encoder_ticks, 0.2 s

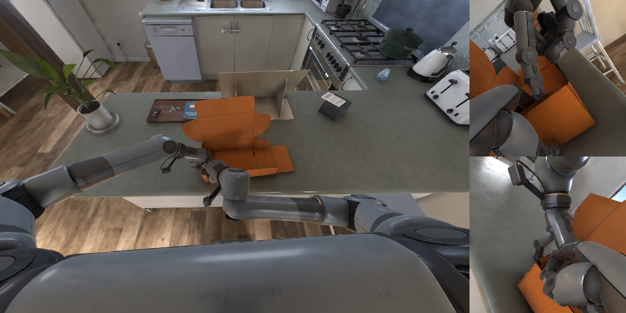R joints 22 33 -74 124 -7 -71 61, 384 57 80, 9 7 -99, 88 47 11, 0, tips 35 77 94, 30 113 119, 6 40 65, -13 38 59. L joints 36 60 -62 106 97 -39 -51, 471 108 21, 0 -14 -99, -11 98 -14, 10, tips 16 -35 122, 25 -61 124, 6 -61 123, -14 -61 119. Torso joints 810. Base. Head -4 57. Camera 114 -6 651, 54 -3 -84, -7 -100 0
2299,2424,1204,3457,1967,1238,2745,0,35,77,94,30,113,119,6,40,65,-13,38,59,2460,2734,1338,3259,3155,1602,1464,10,16,-35,122,25,-61,124,6,-61,123,-14,-61,119,810,0,0,2048,2005,2700

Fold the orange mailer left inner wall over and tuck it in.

2319,2402,1210,3436,2038,1181,2722,0,35,77,94,27,82,126,6,40,65,-13,38,59,2461,2731,1341,3251,3162,1598,1458,24,16,-23,123,26,-71,124,6,-70,124,-14,-70,120,808,0,0,2048,2005,2700
